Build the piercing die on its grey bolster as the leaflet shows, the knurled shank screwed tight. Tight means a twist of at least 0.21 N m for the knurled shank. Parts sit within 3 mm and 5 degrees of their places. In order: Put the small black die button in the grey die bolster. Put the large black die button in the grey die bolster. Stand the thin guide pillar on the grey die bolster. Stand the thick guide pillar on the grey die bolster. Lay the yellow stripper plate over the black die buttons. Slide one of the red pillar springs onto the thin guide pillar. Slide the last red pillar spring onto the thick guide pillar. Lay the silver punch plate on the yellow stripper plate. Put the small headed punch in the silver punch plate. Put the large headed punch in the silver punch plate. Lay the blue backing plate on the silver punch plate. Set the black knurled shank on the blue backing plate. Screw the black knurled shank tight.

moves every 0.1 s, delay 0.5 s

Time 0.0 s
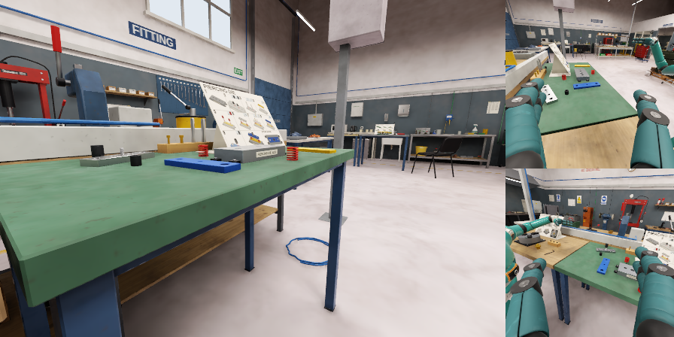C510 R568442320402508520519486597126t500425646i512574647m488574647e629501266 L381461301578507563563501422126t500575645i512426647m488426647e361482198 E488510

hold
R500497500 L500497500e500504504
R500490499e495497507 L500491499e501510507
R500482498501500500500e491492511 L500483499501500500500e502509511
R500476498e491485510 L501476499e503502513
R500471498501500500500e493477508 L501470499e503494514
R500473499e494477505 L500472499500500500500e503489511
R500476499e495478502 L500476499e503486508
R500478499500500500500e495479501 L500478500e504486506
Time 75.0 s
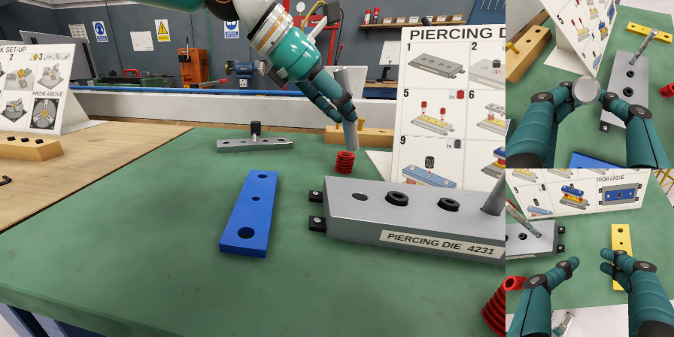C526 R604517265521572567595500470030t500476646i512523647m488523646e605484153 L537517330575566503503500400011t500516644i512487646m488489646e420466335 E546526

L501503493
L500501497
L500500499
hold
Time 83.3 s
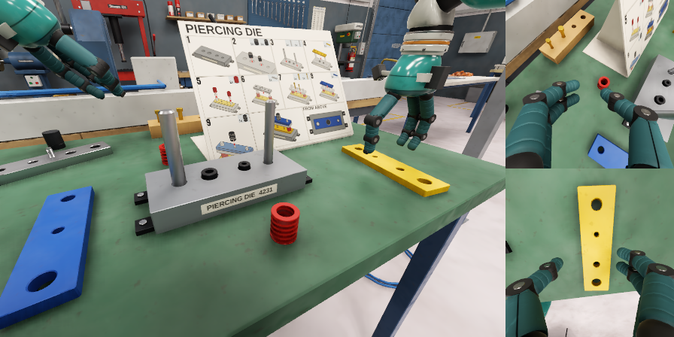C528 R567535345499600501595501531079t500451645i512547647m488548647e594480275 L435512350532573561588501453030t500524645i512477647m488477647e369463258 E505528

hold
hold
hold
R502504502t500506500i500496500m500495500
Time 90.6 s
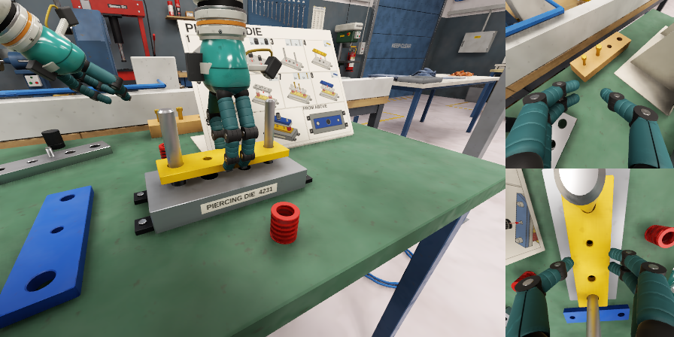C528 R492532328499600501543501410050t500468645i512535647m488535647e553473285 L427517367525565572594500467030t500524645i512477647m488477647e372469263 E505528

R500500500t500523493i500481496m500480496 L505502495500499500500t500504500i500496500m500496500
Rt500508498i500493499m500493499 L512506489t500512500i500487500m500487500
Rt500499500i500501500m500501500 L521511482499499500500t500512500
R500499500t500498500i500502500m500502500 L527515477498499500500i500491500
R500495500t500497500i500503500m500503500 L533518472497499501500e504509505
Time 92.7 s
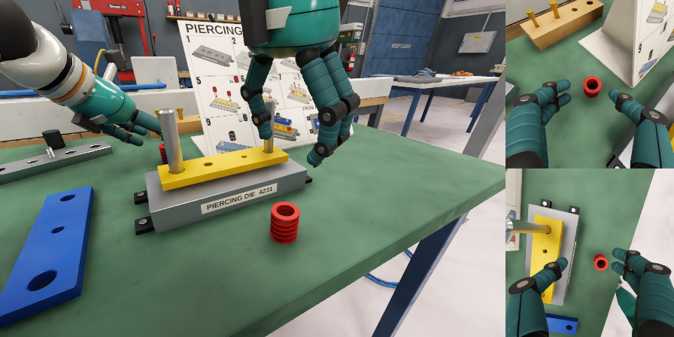C528 R518519308517597520571502430065t500458645i512541647m488541647e583461281 L452534346523569569595500469056t500537645i512464647m488464647e376482267 E505528

R553499522513481495500
R547499526512484496500
R541499528511487497500
R530499524508490498500
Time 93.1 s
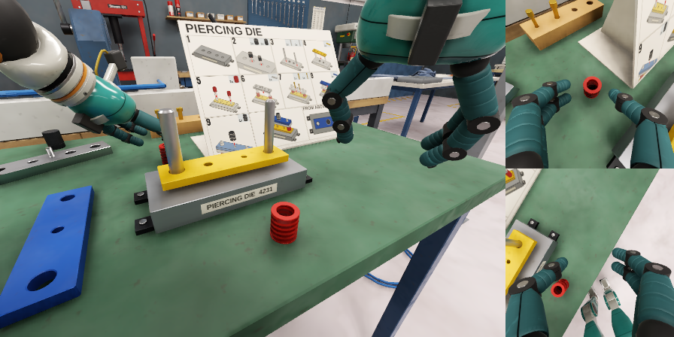C528 R543518307521588543589501454065t500458645i512541647m488541647e607458267 L452534346523569569595500469056t500537645i512464647m488464647e377482267 E505528

R519500517505494499500
R509500509503497500500e504496492
hold
hold
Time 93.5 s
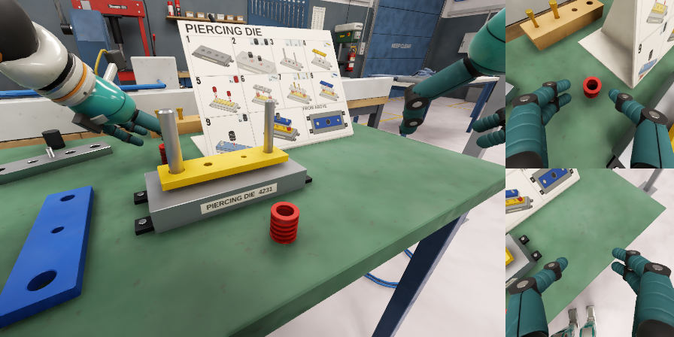C528 R565517316513576563598500479065t500458645i512541647m488541647e624457247 L452534346523569569595500469056t500537645i512464647m488464647e376482267 E505528

hold
L503504502t500496500i500504500m500505500
L505509504t500495500i500505500
L506514507t500495500i500505500m500505500
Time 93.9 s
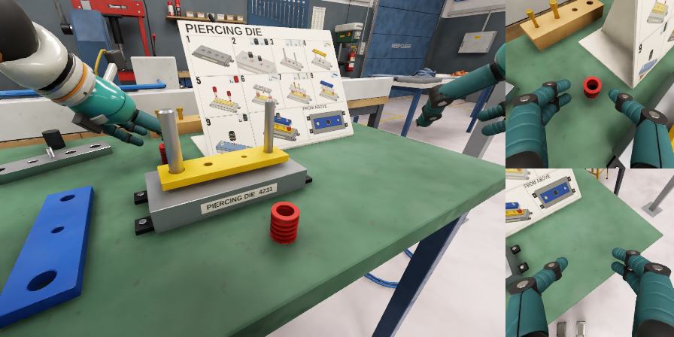C528 R573517323509572569599500487065t500458645i512541647m488541647e627456243 L452534346523569569595500469056t500537645i512464647m488464647e376482267 E505528

L506516508t500495500i500505500m500506500
L504514507t500495500i500505500m500506500
L503512505t500495500i500505500m500506500
L502507504t500495500i500505500m500506500
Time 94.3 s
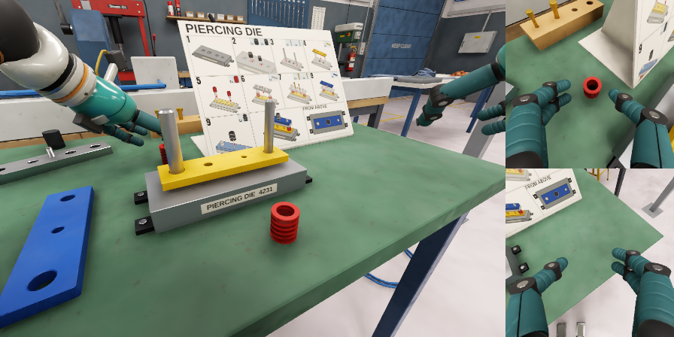C528 R573517323509572569599500487065t500458645i512541647m488541647e627456243 L453535347523569569595500469052t500535645i512466647m488466647e378484268 E505528

L501504503t500495500i500505500m500506500
Lt500495500i500505500m500506500
Lt500495500i500505500m500506500
L500500500t500500499i500502500m500501500
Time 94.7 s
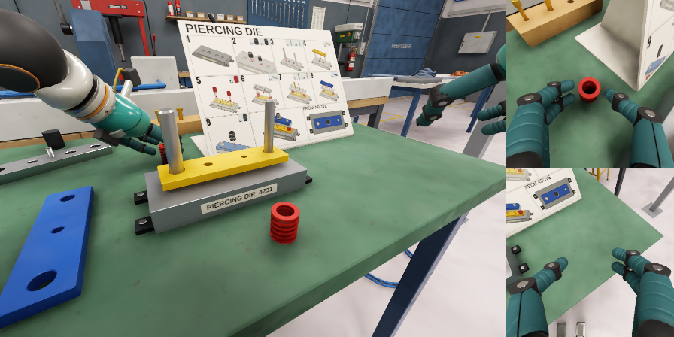C528 R573517323509572569599500487065t500458645i512541647m488541647e627456243 L455541350522569569595500469040t500529646i512472647m488473647e381488270 E505528

Lt500496499i500503499m500504499
Lt500491497i500506498m500507497
L500499500t500487496i500508497m500509496
L500496500t500488496m500509497
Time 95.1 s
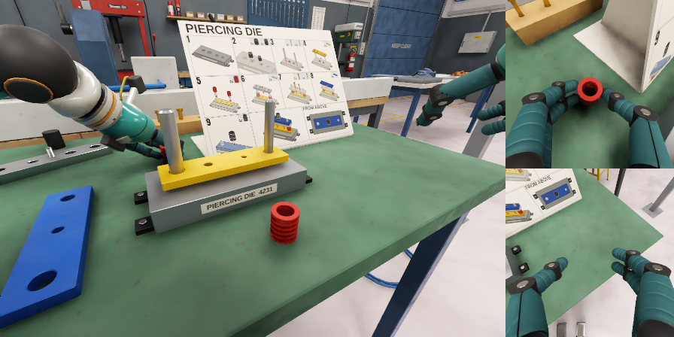C528 R573517323509572569599500487065t500458645i512541647m488541647e627456243 L455542351522569569595500469029t500524646i512477647m488479647e381489270 E505528

L500488499
L502479498501501500500i500508498
L507467493500503500500e496478502
L514458487500505500500
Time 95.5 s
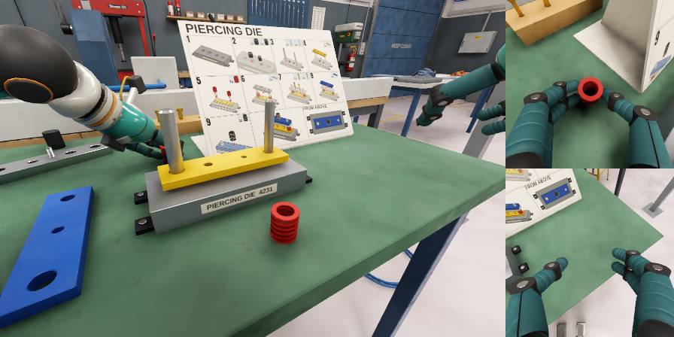C528 R573517323509572569599500487065t500458645i512541647m488541647e627456243 L455542351523569569595500469027t500523645i512478647m488480647e381489270 E505528

L524453483500507500500
L533456480499508500500
L540457484500508500500
L544460489500507500500
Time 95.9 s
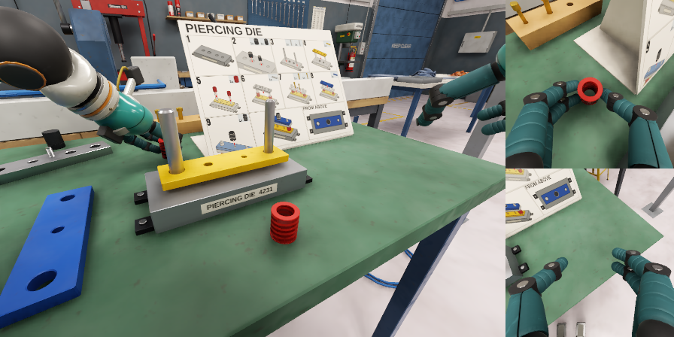C528 R573517323509572569599500487065t500458645i512541647m488541647e627456243 L456536350523569569595500468027t500523645i512478646m488480647e380484271 E505528

L547462495500507500500
L548463500500507500500
L549469502499507500500e537486526
L549477502500506500500e539489523
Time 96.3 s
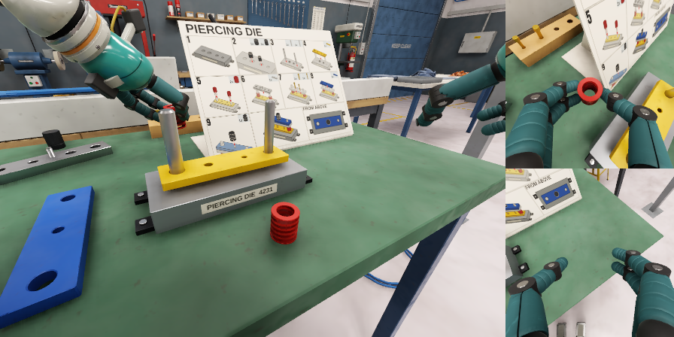C528 R573517323509572569599500487065t500458645i512541647m488541647e627456243 L467517342530569566591500459027t500523645i512478647m488480647e383475275 E505528

L545494497e537498519
L537508492
L525517490
L514515491
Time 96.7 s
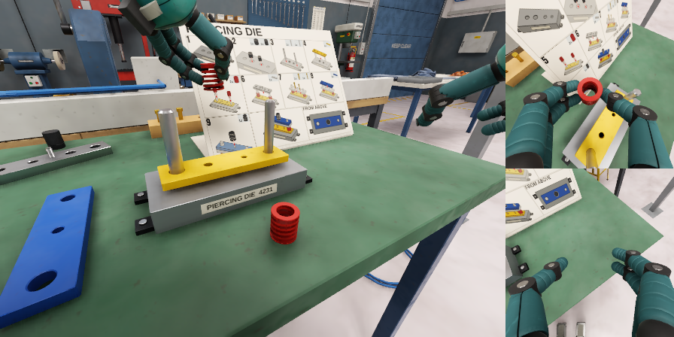C528 R573517323509572569599500487065t500458645i512541647m488541647e627456243 L488501341537569563586500449027t500523645i512478647m488480647e397470286 E505528

L506512494500501499500
L503507497
L501504498
hold
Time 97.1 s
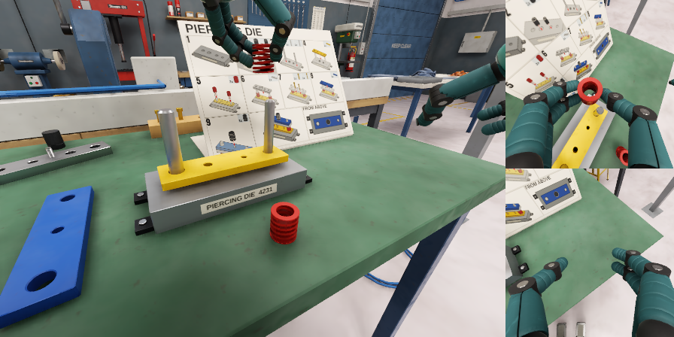C528 R573517323509572569599500487065t500458645i512541647m488541647e627456243 L506500339539569561584500446027t500523645i512478647m488480647e411471293 E505528

L500500500
hold
hold
hold
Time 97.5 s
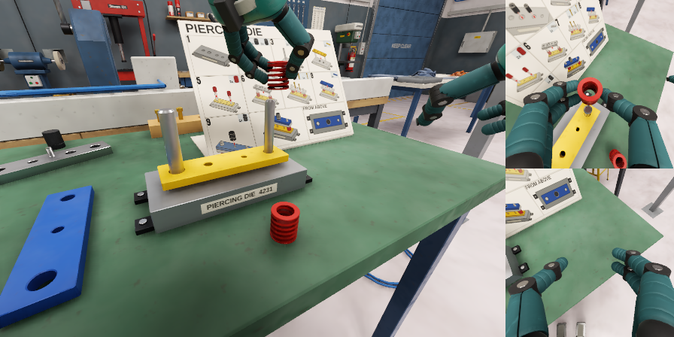C528 R573517323509572569599500487065t500458645i512541647m488541647e627456243 L508504337540569561584500445027t500523645i512478647m488480647e412474293 E505528

L499500499
L498501498499500501500
L497502497
L496501496
L496502496499500501500
L497501496
L497501496499500501500
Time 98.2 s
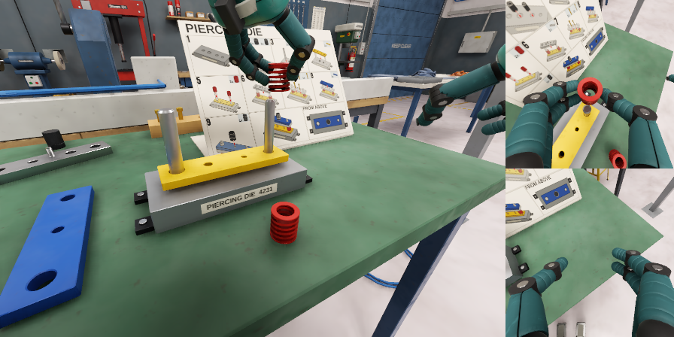C528 R573517323509572569599500487065t500458645i512541647m488541647e627456243 L508505336540569561584500445027t500523645i512478647m488480647e411474293 E505528

L497502496
L497502497500500501500
L497503497499500501500
L498503498499500501500
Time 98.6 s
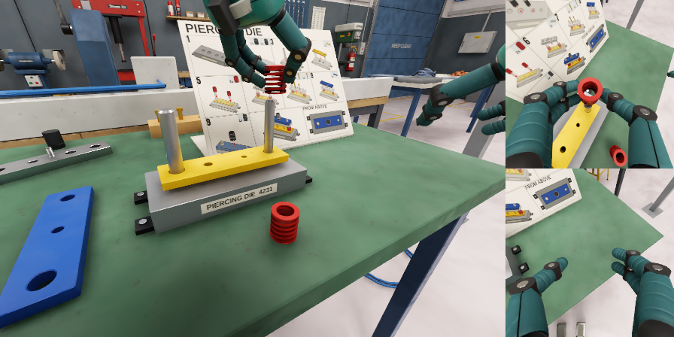C528 R573517323509572569599500487065t500458645i512541647m488541647e627456243 L507505334539570560584500445027t500523645i512478647m488480647e410474292 E505528

L499504499
L500505499
L500506499
L500504500
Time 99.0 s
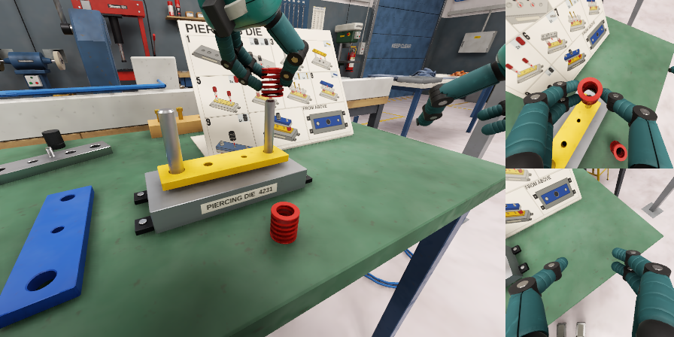C528 R573517323509572569599500487065t500458645i512541647m488541647e627456243 L505506333538571559584501445027t500523645i512478647m488480647e409474292 E505528

hold
L500500500
hold
hold
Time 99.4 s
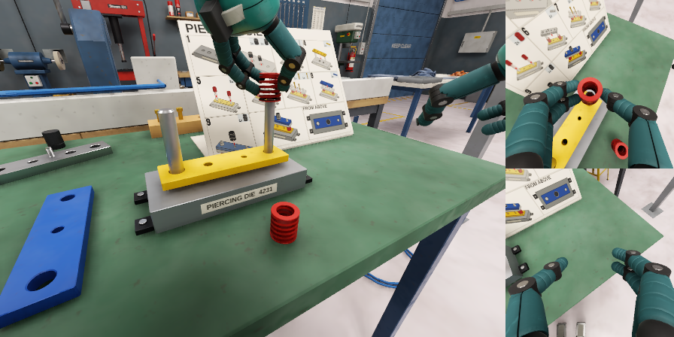C528 R573517323509572569599500487065t500458645i512541647m488541647e627456243 L505509333538572559584501445027t500523645i512478647m488480647e409475292 E505528

L500507500
L500515500
L500522499
L500524499
L500526500
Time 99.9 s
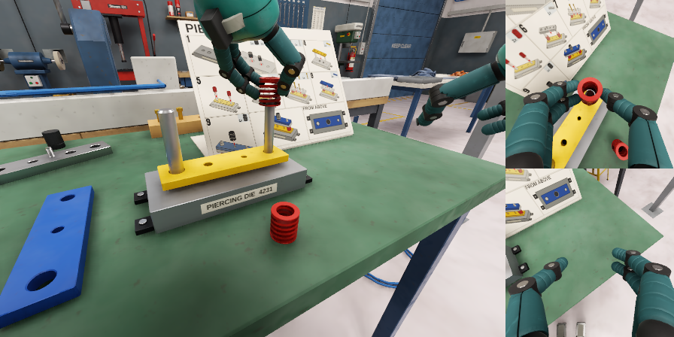C528 R573517323509572569599500487065t500458645i512541647m488541647e627456243 L505509333538572559584501445027t500523645i512478647m488480647e409475292 E505528

L500525500
L500522500
L500518500
L500513500
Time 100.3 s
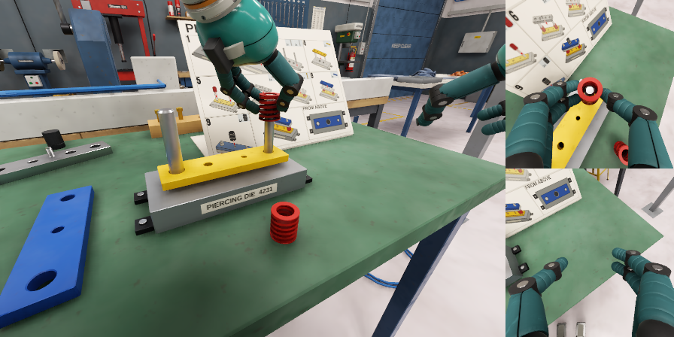C528 R573517323509572569599500487065t500458645i512541647m488541647e627456243 L505517332538572559584501445027t500523645i512478647m488480647e409480291 E505528

L500507500
hold
hold
R492502496500497500500t500504500i500496500m500496500 L500501500t500492498i500507498m500506498
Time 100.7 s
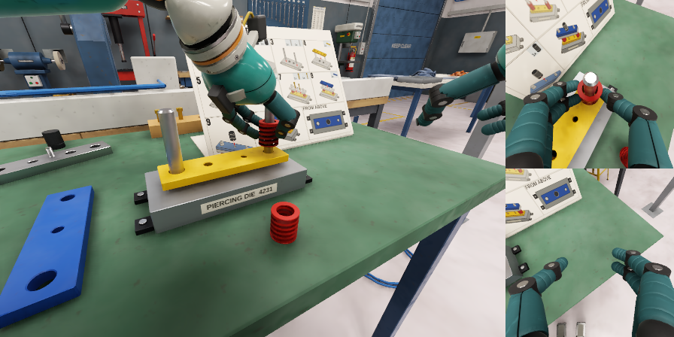C528 R573517323509572569599500487065t500458645i512541647m488541647e627456243 L505527332538572559584501445027t500523645i512478647m488480647e409486290 E505528

R483504491500493500500i500497500m500497500 Lt500497499i500502499m500502499
R471507485500486500500t500513499i500490499m500490499 Lt500501500i500499500m500499500
R461509480500479501500t500503500i500497500m500497500 Lt500502500i500498500m500498500
R455511476500474501500t500499500i500499500m500500499 L499500499t500503500i500497500m500497500
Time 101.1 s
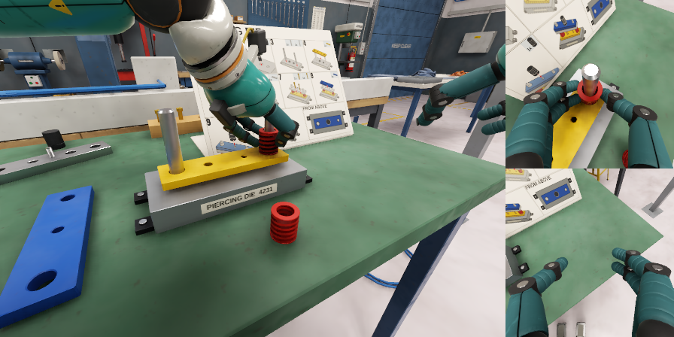C528 R573517323509572569599500487065t500458645i512541647m488541647e627456243 L505529333538572559584501445027t500523645i512478647m488480647e409487289 E505528

R454511476501472501500i500502500m500502500 L499499499t500504500i500496500m500496500
R455511477501471501500i500502500e497504506 L498496497t500506500i500494500m500492500
R456511477500471501500m500501500 L497493494
R456511478500471500500 L493485489m500496500
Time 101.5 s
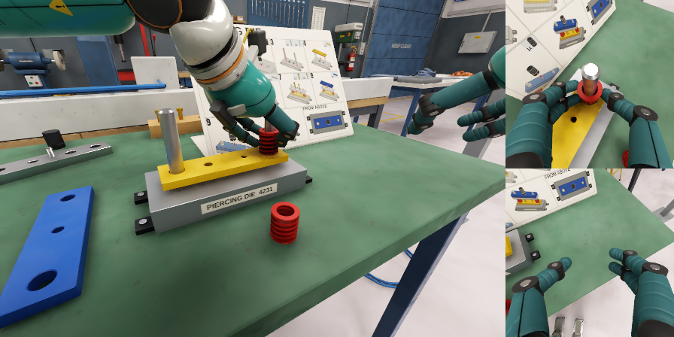C528 R561520317495572569600500507049t500467645i512534646m488534647e627458244 L505529332538572559584501445030t500524645i512477647m488478647e409487289 E505528

R455512478500472500500 L489478484
R456513479500474501500 L487479485
R458512480500477501500e483506522 L486483491
R468511485500483501500e484504519 L479483503
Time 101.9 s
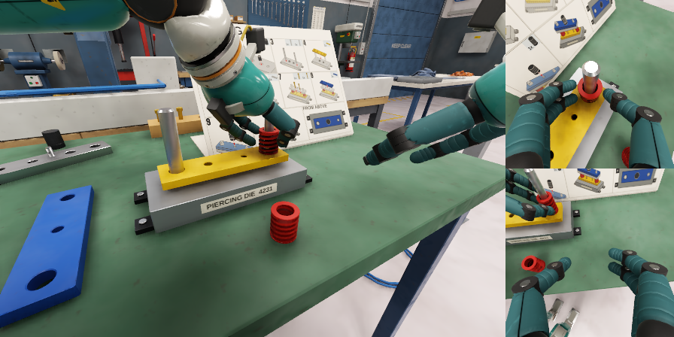C528 R540525307467571562588500547055t500463645i512536647m488536646e625460246 L504527331538572559584501445042t500530645i512471647m488472647e408486289 E505528

R479508491500489500500 L469483513
R488507495500494500500 L459484521500499500500
R493503498500497500500 L453480526501498500500
L451480528501497499500e467477476
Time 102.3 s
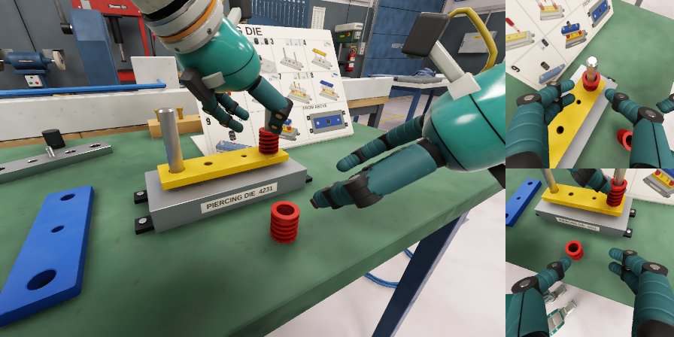C528 R521531298446571545564500577055t500463645i512536647m488536646e620464255 L499519325538572559584501445044t500531645i512470647m488470647e403482288 E505528

R500501500 L451482528501495499500e471479476
L451483529502494499500e475483477
L451485529502494499500e479486478
L450487530502493498500e482488480
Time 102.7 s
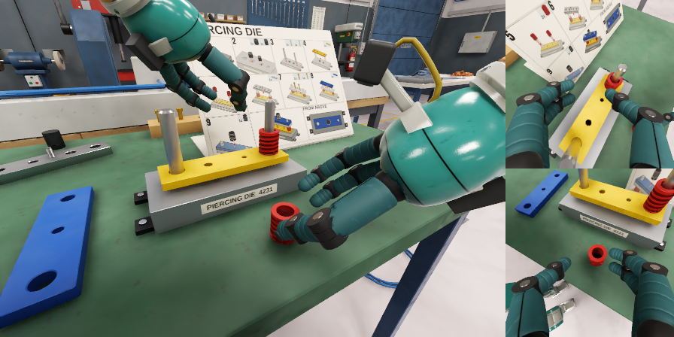C528 R514533295441571539555500584055t500463645i512536647m488536646e616466259 L483512333537571560585501447044t500531645i512470647m488470647e389474280 E505528

L450486530502493498500
L450490530502494499500
L451492530503494499500
L453500528502494499500
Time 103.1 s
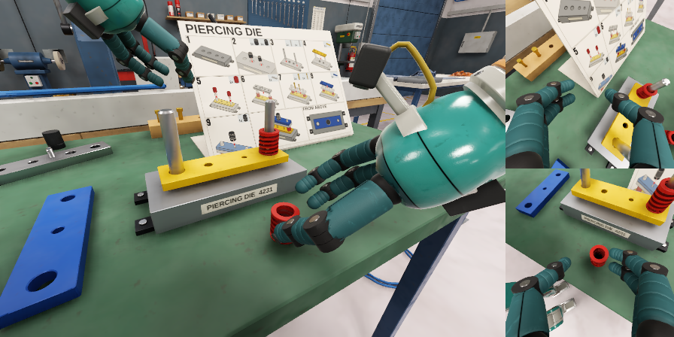C528 R514534295441571538555500584055t500463645i512536647m488536646e616466260 L461504346533569564588501453044t500531645i512470647m488470647e378466271 E505528

L458506524502495499500
L472511517
L485515509501498500500
L495510503
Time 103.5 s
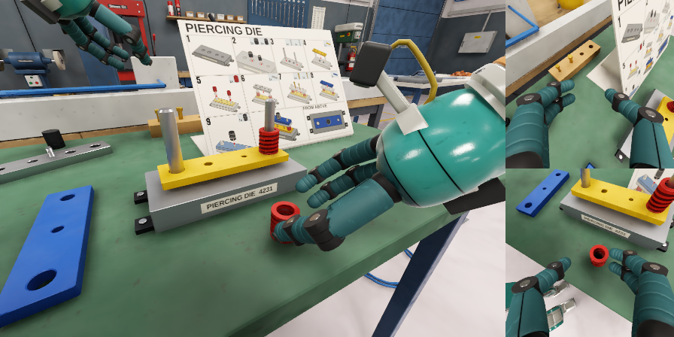C528 R514533296441571538555500584055t500463645i512536647m488536646e616466260 L440499359528566569593500462044t500531645i512470647m488470647e373462264 E505528

L499504501
hold
hold
R500504505t500504500i500496500m500496500
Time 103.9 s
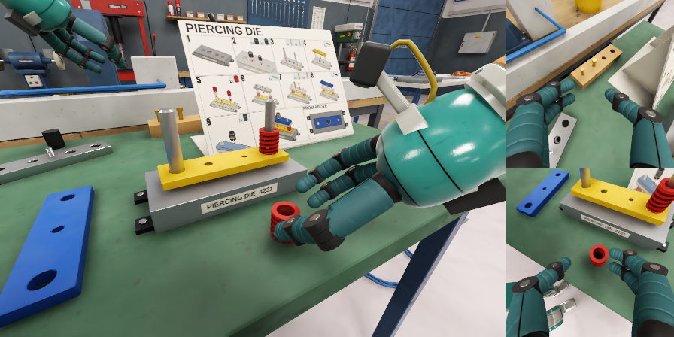C528 R514533296441571538555500584055t500463645i512536647m488536646e616466260 L427503367526565572594500467044t500531645i512470647m488470647e372464262 E505528

R500509509t500505500i500495500m500495500
R498513510i500495500
R496514509t500505500i500495500m500495500
R495513507t500505500i500495500m500495500
R495511505t500505500i500495500m500495500
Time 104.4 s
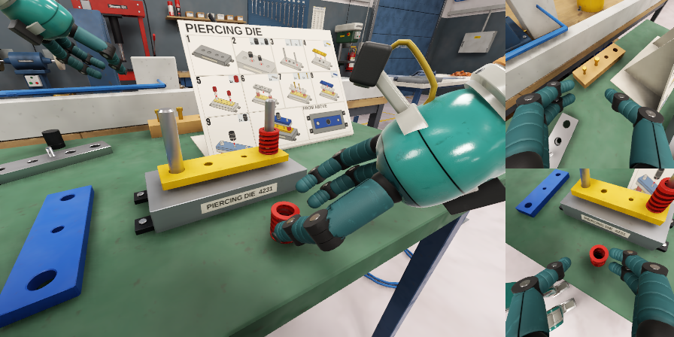C528 R514534296441571538555500584055t500463645i512536647m488536646e616466260 L426504367525564572594500467044t500531645i512470647m488470647e372465263 E505528

R496507503t500505500i500495500m500495500
R498505502t500505500i500495500m500495500
Rt500505500i500495500m500495500
Rt500505500i500495500m500495500
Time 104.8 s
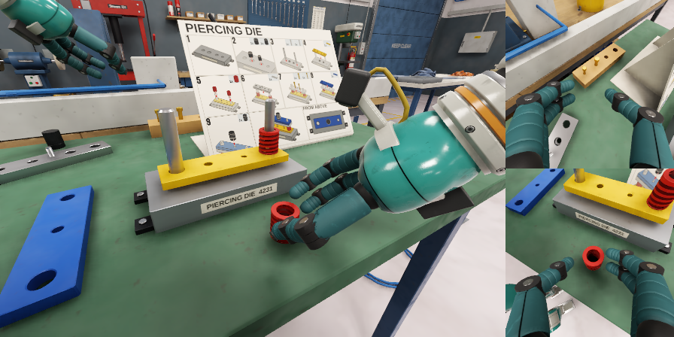C528 R513539300441572538555500584044t500469645i512530647m488530646e613470262 L427504367525564572594500467044t500531645i512470647m488470647e372465263 E505528

Rt500500501i500499500m500500501
Rt500504499i500497499m500498499
Rt500508497i500494498m500494498
R500499500t500511496i500491497m500492497
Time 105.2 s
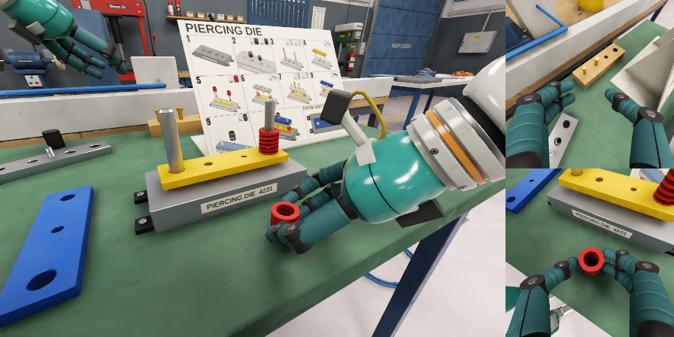C528 R512542301442572538555500584032t500476645i512524647m488525646e612472263 L427504367525564572594500467044t500531645i512470647m488470647e372465263 E505528

R500496500
R500489500t500511497i500491498m500492498
R499481501500501500500
R494468503500503500500e496477504
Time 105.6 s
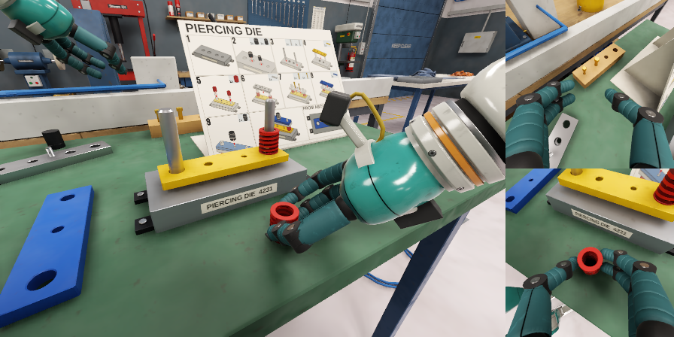C528 R512542301442572538555500584028t500478645i512522647m488523646e612472263 L427504367525564572594500467044t500531645i512470647m488470647e372465263 E505528

R487458506500504500500m500491498e490470508
R479454511500506500500e482470513
R471453514500507500500e474472518
R465457517500507499500e466474522
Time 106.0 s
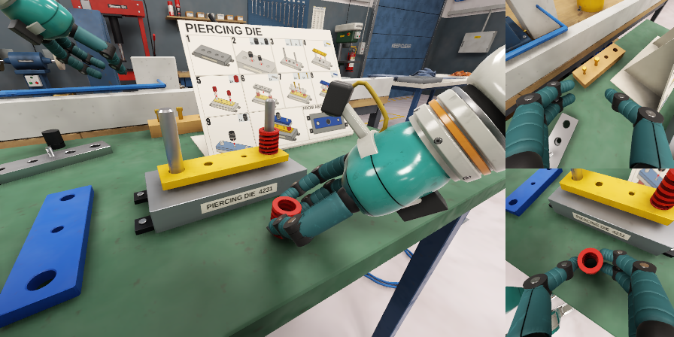C528 R512538301442571539555500583027t500478645i512522647m488523646e612469263 L427504367525564572594500467044t500531645i512470647m488470647e372465263 E505528

R461460520500507499500e460477523
R458466522500507500500e456480522
R455471522500507500500
R455479522501506500500
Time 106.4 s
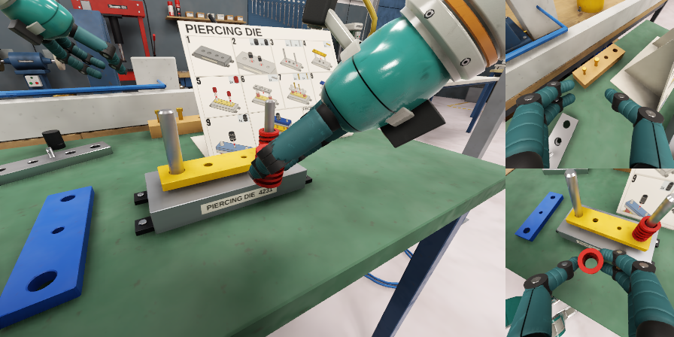C528 R503519306445571544562500578026t500478645i512522647m488523646e605457268 L427504367525564572594500467044t500531645i512470647m488470647e372465263 E505528

R459488520501505500500
R471500515500504500500
R483508509
R493509504501501500500
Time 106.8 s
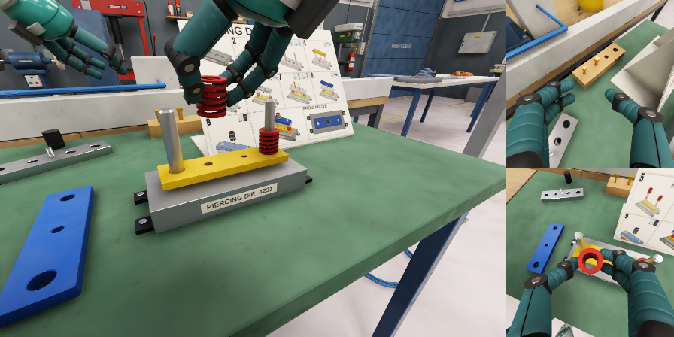C528 R485503315450571549570500572026t500478645i512522647m488522646e587448278 L427504367525565572594500467044t500531645i512470647m488470647e372465263 E505528

R498507501
hold
hold
hold
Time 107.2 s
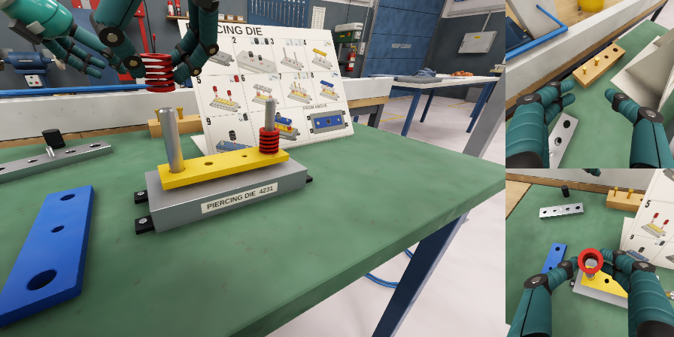C528 R472501322453572551574500568026t500478645i512521647m488522646e572449283 L427504367525564572594500467044t500531645i512470647m488470647e372465263 E505528

R500500500
hold
R501501498499501499500
R503501496498501498500
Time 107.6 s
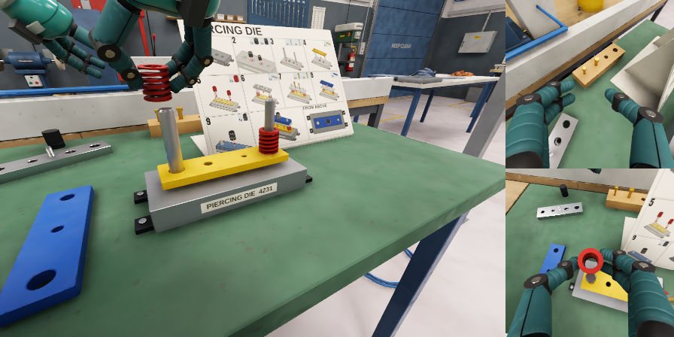C528 R471503322453571552574499567026t500478645i512521647m488522646e571450283 L427504367525564572594500467044t500531645i512470647m488470647e372465263 E505528

R503501496497500498500
R503501497497500498500
R503500497497500497500
R504500496497500497500
R503501496498500498500
R503502497498500498500
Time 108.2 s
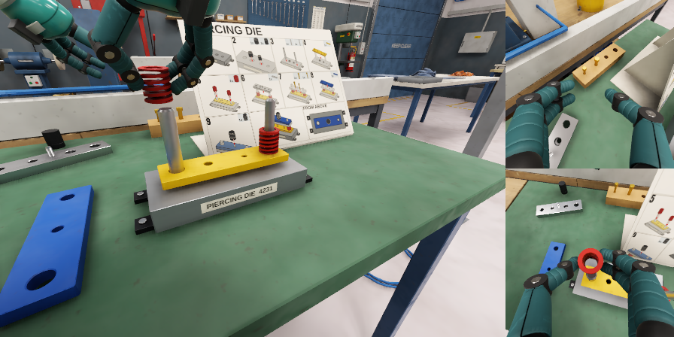C528 R472504321455573551574500567026t500478645i512521647m488522646e571449283 L427504367525564572594500467044t500531645i512470647m488470647e372465263 E505528

R502504498e499497499
R501505499
R500505499
R500506499
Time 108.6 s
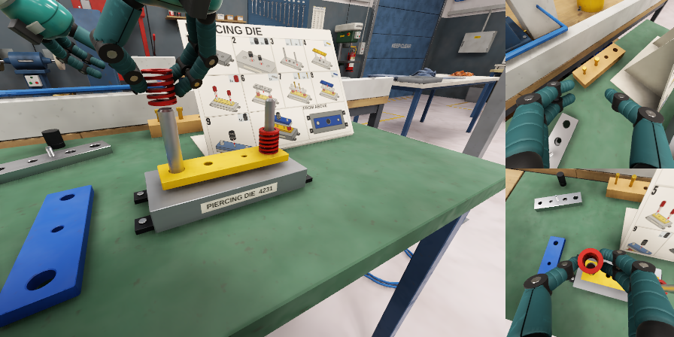C528 R474504319457577548574500567026t500478645i512521647m488522646e571448283 L427504367525564572594500467044t500531645i512470647m488470647e372465263 E505528

hold
hold
hold
R500507500
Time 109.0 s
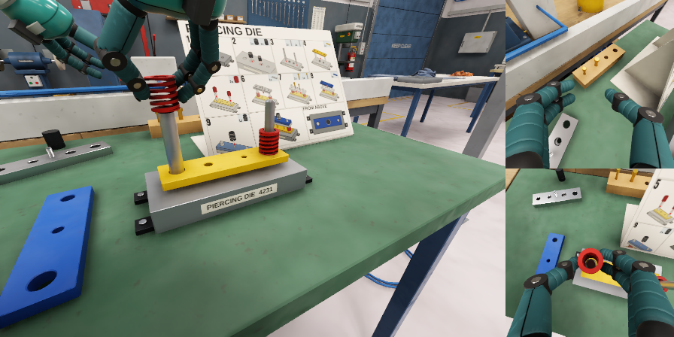C528 R474507319458578547574500567026t500478645i512521647m488522646e571448283 L427504367525564572594500467044t500531645i512470647m488470647e372465263 E505528

R500515500
R500522500
R500524500
R500525500
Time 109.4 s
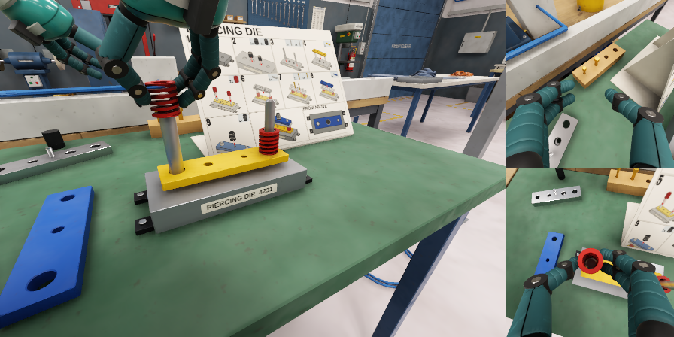C528 R474507318458578547574500567026t500478645i512521647m488522646e571448283 L427504367525564572594500467044t500531645i512470647m488470647e372465263 E505528

R500525499
R500522499
R500517500
R500512500
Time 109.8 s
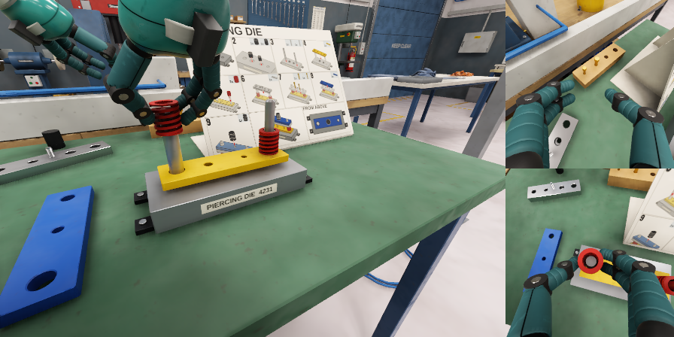C528 R474516319458578547574500567026t500478645i512521647m488522646e570454284 L427504367525565572594500467044t500531645i512470647m488470647e372465262 E505528

R500507500
R500503499
hold
hold
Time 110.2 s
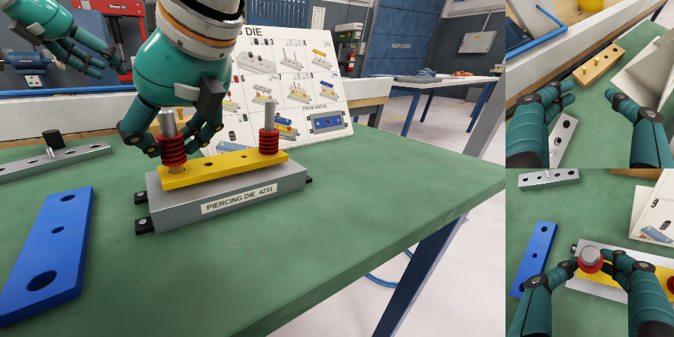C528 R474525319459578547575500567026t500478645i512522647m488522647e569461285 L427504367525564572594500467044t500531645i512470647m488470647e372465262 E505528

R500500500
Rt500508497i500494498m500494498 L499501499499500500500t500504500i500496500m500495500
R499500500t500503499i500498499m500498499 L494505496496501501500t500513500i500488500m500487500
R499500500t500499500i500501500m500501500e499497500 L488510493493503503500t500517500i500483500m500482500
